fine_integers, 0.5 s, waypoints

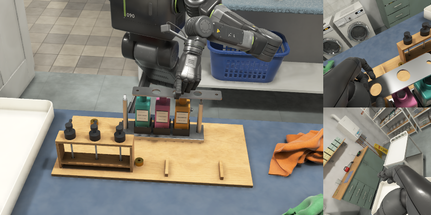R 497 -186 536, 83 53 -18, 50 -85 -17, 96, tips 15 -12 123, 21 106 124, 4 106 125, -13 107 122, -28 104 102. L 475 319 195, 10 -23 -97, -93 -36 -1, 26, tips 16 -19 107, 16 -74 108, 6 -45 63, -10 -43 56, -22 -41 51. Base. Camera 1506 694 933, -75 -31 -59, -40 92 3
49736,-18636,53642,-20706,-4104,-16461,9600,1492,-1202,12307,2112,10564,12424,393,10633,12532,-1256,10668,12163,-2816,10435,10223,47544,31867,19547,24599,-16973,3177,2569,1649,-1893,10676,1635,-7442,10814,612,-4482,6270,-987,-4295,5582,-2166,-4146,5116,0,0,0

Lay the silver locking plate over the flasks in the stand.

49772,-18720,53620,-20690,-4106,-16467,9600,1492,-1200,12307,2112,10562,12425,393,10631,12533,-1256,10666,12164,-2816,10434,10224,47142,26926,17891,24499,-17098,3172,1031,1644,-2555,10481,1735,-6665,10586,612,-4484,6262,-998,-4322,5559,-2095,-4061,5182,-1,-1,-3
